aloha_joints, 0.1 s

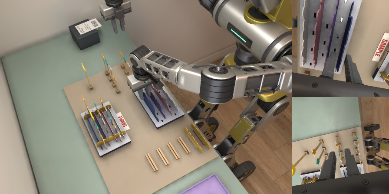R joints 135 69 -124 104 -73 95 -58, 398 -361 216, 0 0 -100, -100 1 0, 20. L joints 102 -8 -110 72 -71 73 -15, 427 -102 82, 0 -1 -100, 100 -1 0, 20. Torso joints 379. Base. Camera 684 481 920, -24 -55 -80, -88 47 -6
[1.779, -0.138, -1.922, 1.257, -1.243, 1.280, -0.268, 0.18, 2.364, 1.204, -2.163, 1.816, -1.274, 1.663, -1.019, 0.19, 0.379, 0.000, 0.000, 0.000]

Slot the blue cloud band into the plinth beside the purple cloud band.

[1.780, -0.138, -1.921, 1.257, -1.243, 1.281, -0.268, 0.18, 2.364, 1.204, -2.163, 1.816, -1.274, 1.663, -1.018, 0.19, 0.379, 0.000, 0.000, 0.000]
